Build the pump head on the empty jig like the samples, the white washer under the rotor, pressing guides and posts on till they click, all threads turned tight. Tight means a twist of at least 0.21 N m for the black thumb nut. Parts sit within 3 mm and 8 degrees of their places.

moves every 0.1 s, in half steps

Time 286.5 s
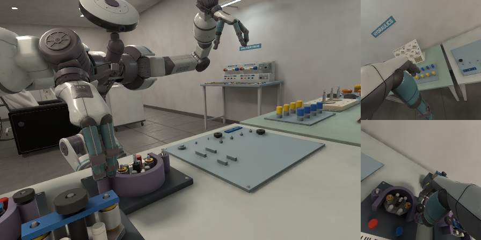C512 R458539351500600500548500412035t522530653i533585654m509585654e330487362 L563470529499600500416499555119t522514652i530370654m506370654e535482636

hold
hold
R519500493
R537500482
R540500476
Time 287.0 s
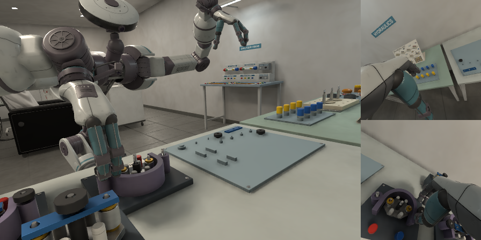C512 R462538349500600500548500412038t521527653i533585654m509585654e334487360 L563469529499600500416499555119t522514652i530370654m506370654e535482636

R529500473t500504500
R515502465t499507499
R500502460t497508499
R481500464t495507499
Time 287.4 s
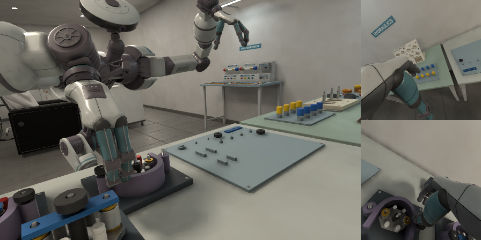C512 R466539343500600500548500412036t528529654i533585654m509585654e338486359 L563470530499600500416499555119t522514652i530370654m506370654e535482636

R464500474t492506499
R457500494t491501499
R461502514t493497500
R473502527t495493501
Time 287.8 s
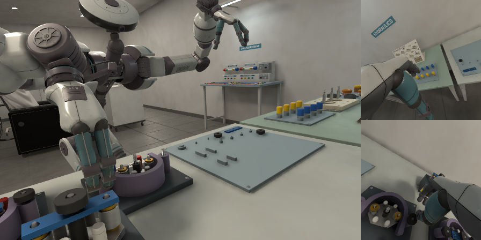C512 R460538340500600500547500412025t521540651i533585654m509585654e330487362 L563470529499600500417499555119t522514652i530370654m506370654e535482636

R488502535t498491502
R504502535t501489502
R516502533t504490502
R528502522t508493502
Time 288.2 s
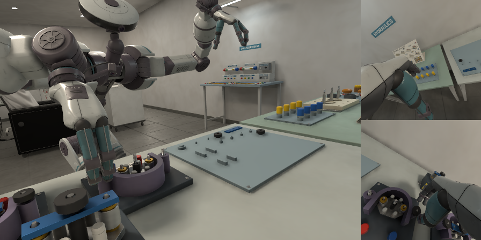C512 R458539347500600500548500412037t513528653i533585654m509585654e330487362 L562469529499600500417499555119t522514652i530370654m506370654e535482636

R536502508t510498501
R535500491t509502501
R527498478t507506500
R513484482t504508499
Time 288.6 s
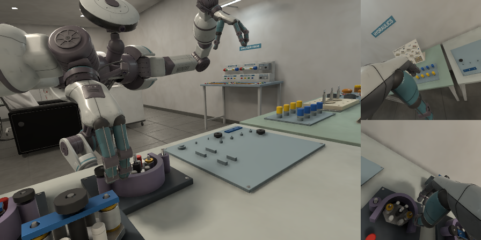C512 R465539347500600500548500412043t524522655i533585654m509585654e337487359 L563470529499600500416499555119t522514652i530370654m506370654e535482636

R498474496t500510499
R469480518t498507499
R448496535t497503499
R459512528t497500499
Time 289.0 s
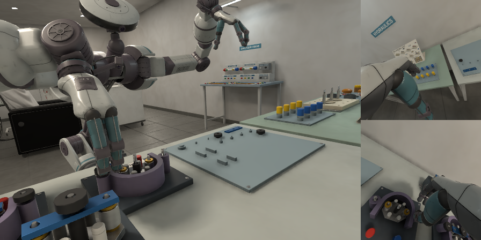C512 R460535350500600500548500412033t524532653i533586654m509585654e332487361 L563470529499600500417499555119t522514652i530370654m506370654e535482636

R484520510t498499500
R500520500
R504512498
hold
